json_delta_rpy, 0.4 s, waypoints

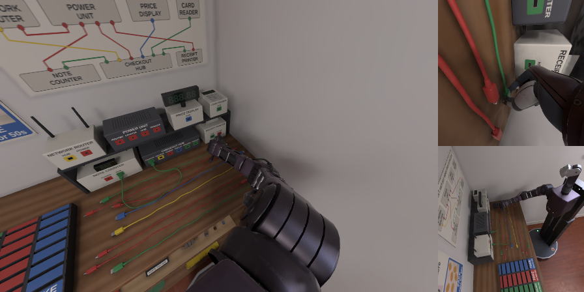R 460 -567 11, -22 -67 -71, 95 -32 1, 3, tips 12 29 104, 13 51 106, 6 36 56, -8 34 50, -17 33 46. Base. Head -52 45. Camera 100 -67 623, 44 -56 -71, -79 -61 0

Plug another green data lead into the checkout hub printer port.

{"arm": {"position": {"x": -1.2, "y": 0.2, "z": 28.3}, "rotation": {"roll": 2.4, "pitch": 2.3, "yaw": 6.1}, "grip": 0.00, "thumb": {"thumb_x": 2.1, "thumb_y": 15.8, "thumb_z": -5.9}, "index": {"index_x": 3.1, "index_y": -19.3, "index_z": -8.1}, "middle": {"middle_x": 0.0, "middle_y": 1.0, "middle_z": -2.5}, "ring": {"ring_x": 0.1, "ring_y": 0.9, "ring_z": -3.1}, "little": {"little_x": -0.1, "little_y": 1.0, "little_z": -2.0}}, "head": {"pan": 0.1, "tilt": 0.0}}
